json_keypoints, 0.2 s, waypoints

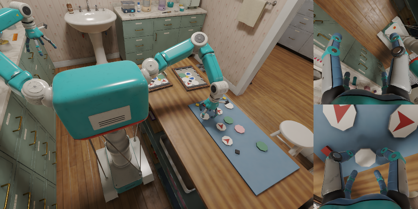R -195 -566 51, 1 0 -100, -35 94 0, 66, tips 0 -39 123, 40 0 123, 0 40 123, -40 0 123. L 498 282 274, 0 0 -100, 0 -100 0, 126, tips 0 73 123, 73 0 123, 0 -73 123, -73 0 123. Base. Camera -598 11 768, 60 -32 -74, -41 -91 6
{"right": {"points": [-196.1, -566.3, 170.5, -180.3, -606.2, 50.6, -210.4, -526.1, 50.5], "thumb": [0.0, -39.4, 123.4], "index": [39.7, 0.0, 123.1], "middle": [0.0, 39.6, 123.2], "ring": [-39.6, 0.0, 123.1]}, "left": {"points": [498.2, 282.4, 393.8, 498.1, 209.3, 273.8, 498.1, 355.4, 273.8], "thumb": [0.0, 72.7, 123.1], "index": [72.8, 0.0, 123.1], "middle": [0.0, -72.8, 123.1], "ring": [-72.8, 0.0, 123.1]}, "base": [0.0, 0.0, 0.000]}

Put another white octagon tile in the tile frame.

{"right": {"points": [-197.8, -565.9, 169.6, -182.3, -605.9, 49.6, -212.5, -525.6, 49.6], "thumb": [0.0, -39.8, 123.4], "index": [39.8, 0.0, 123.0], "middle": [0.0, 39.7, 123.1], "ring": [-39.9, 0.0, 123.0]}, "base": [0.1, 0.0, 0.000]}
